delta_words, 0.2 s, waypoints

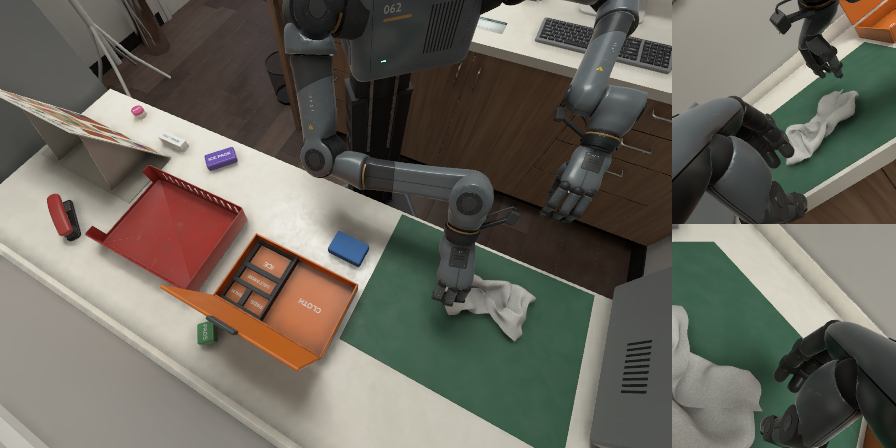R 221 711 202, 2 100 -1, -21 0 -98, 35, tips 17 21 123, 26 73 125, 6 72 124, -15 73 121. L 452 652 365, -12 97 -23, 44 26 86, 36, tips 17 -21 123, 26 -73 125, 6 -73 125, -15 -73 121. Base. Camera 800, -5 89 45, 100 5 0

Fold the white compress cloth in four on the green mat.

R down 1 tipaway 0 close 1t500500500i500500500m500500500r500500500 L right 0 close 1t500500500i500501500r500500500 B500500500
